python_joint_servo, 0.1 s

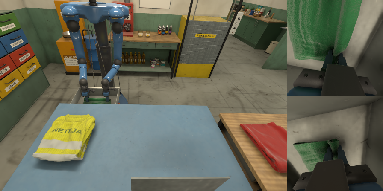R joints -16 3 81 -1 -81 106, 450 -117 680, 6 0 -100, -100 0 -6, 20. L joints -19 4 80 -1 -81 -71, 446 97 679, 6 1 -100, -100 1 -6, 20. Torso joints 666. Base. Camera 1558 400 1690, -76 6 -65, 4 100 5
right.servo_j([-0.272, 0.058, 1.418, -0.018, -1.421, 1.848])
right.gripper.move(0.020)
left.servo_j([-0.327, 0.067, 1.403, -0.025, -1.420, -1.246])
left.gripper.move(0.020)
torso.move(0.666)
base.move(0.000, 0.000, 0.000)

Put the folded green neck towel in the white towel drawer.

right.servo_j([-0.270, 0.060, 1.415, -0.012, -1.437, 1.846])
right.gripper.move(0.028)
left.servo_j([-0.323, 0.068, 1.399, -0.012, -1.433, -1.252])
left.gripper.move(0.028)
